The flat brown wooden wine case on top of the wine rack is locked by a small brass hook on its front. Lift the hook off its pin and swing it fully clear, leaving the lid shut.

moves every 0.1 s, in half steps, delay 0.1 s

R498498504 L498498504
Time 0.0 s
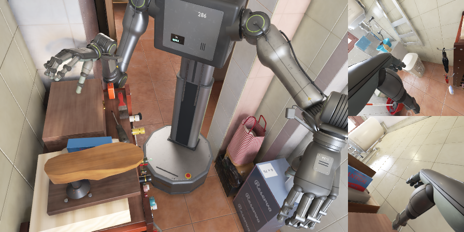C547 R419633404466554423478416451114t518487647i525624648m505625649r485625645l467623622e438700501 L585636310500600500541500591114t518513647i525376648m505376649r485375645l467377622e642635381

Lt508496502i500496499m500499500
Lt544469501i502482492m500489498r500496499l500499500
Lt568433484i504466480m500473495r498486495l497495497
L500496504t556405460i506461472m500460486r496465483l492488492
Lt508401445i505474477m500459476r495466480l488481484
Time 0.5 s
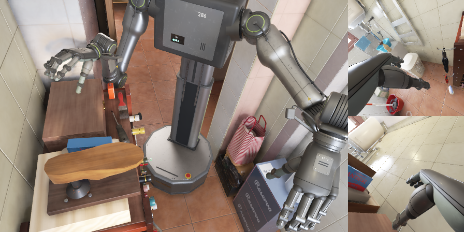C547 R419633404466554423478416451114t518487647i525624648m505625649r485625645l467623622e437699501 L585636310500600500541500591094t580464640i528350635m505354646r484364641l465374621e642635381

Lt477430458m501478485r496474480l489481481
Lt480469479m501488489r498487487l494490488
Lt488491496i500496495m500494494r499493493l498496495
Lt493497500
R500494504 L498492504
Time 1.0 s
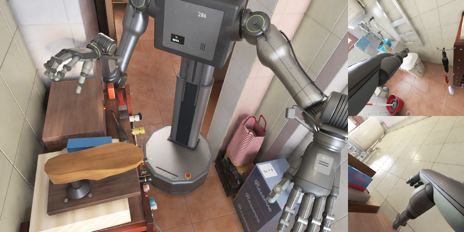C547 R419633404466554423478416451114t518487647i525624648m505625649r485625645l467623622e437699501 L586636310500600500541500591034t570379590i531334621m505319623r479328616l453354602e642635381

R500482504e503482499 L498478504t497498499e492484498
R500466504e503468499 L498464504e492470498
R498460504e504458500 L498456504e494462499
R498468504e504468500 L500466504t501500499e494472499
hold
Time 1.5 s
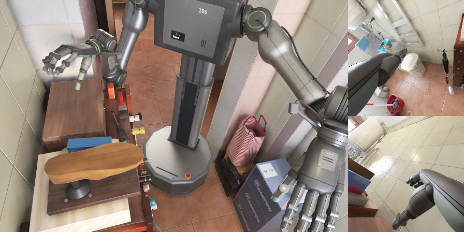C547 R419628404466554423478416451114t518487647i525624648m505625649r485625645l467623622e437695501 L585630310500600500541500591033t566376589i531333621m505318622r479328616l452354602e642630381

Lt500500499
Lt499500500
hold
hold
hold
